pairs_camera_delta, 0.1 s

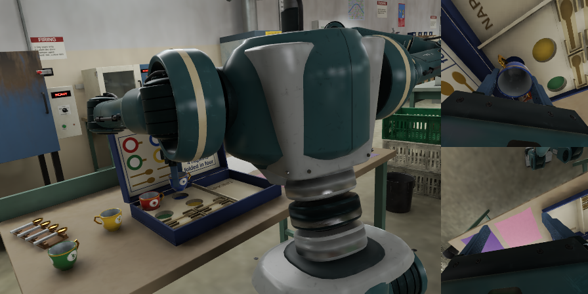R 359 -138 1003, 10 97 24, -90 19 -40, 110. L -145 110 1093, 9 96 25, -5 25 -97, 63. Base. Camera 449, -10 -97 -24

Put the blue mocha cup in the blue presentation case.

R: position x=+0 y=+0 z=+0 | L: position x=+0 y=+5 z=+1 grip=-8 | base forward=+0 left=+0 turn_left=+0.0
